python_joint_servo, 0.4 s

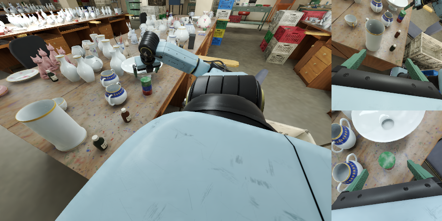R joints -13 69 28 117 -133 93 54, 383 -573 956, 41 -40 -82, -69 -73 1, 110. L joints 74 32 -48 95 -78 81 -19, 475 47 1095, 3 -76 -65, -98 -14 11, 110. Torso joints 233. Camera 52 -74 1265, 27 -63 -73, -92 -39 0
right.servo_j([-0.227, 1.201, 0.492, 2.043, -2.319, 1.617, 0.936])
right.gripper.move(0.110)
left.servo_j([1.291, 0.561, -0.837, 1.666, -1.358, 1.406, -0.330])
left.gripper.move(0.110)
torso.move(0.233)

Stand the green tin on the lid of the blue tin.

right.servo_j([-0.223, 1.203, 0.556, 2.100, -2.282, 1.704, 0.944])
